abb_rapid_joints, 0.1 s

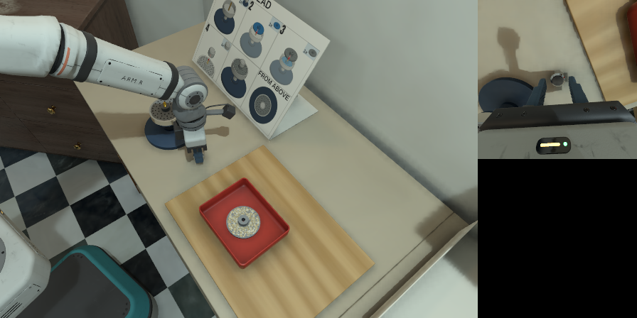R joints 21 36 96 0 48 -160, 590 -200 34, 0 0 -100, -65 -76 0, 41. Torso joints 405. Camera 279 -572 709, 44 33 -83, 61 -79 1
MoveAbsJ [20.7,36.0,96.0,0.0,47.9,-160.0], vmax, fine, tool0;
g_MoveTo 41.4;
Set_torso [405.0];

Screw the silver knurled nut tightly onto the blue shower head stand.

MoveAbsJ [20.7,37.1,96.4,0.0,46.3,-160.0], vmax, fine, tool0;
g_MoveTo 41.5;
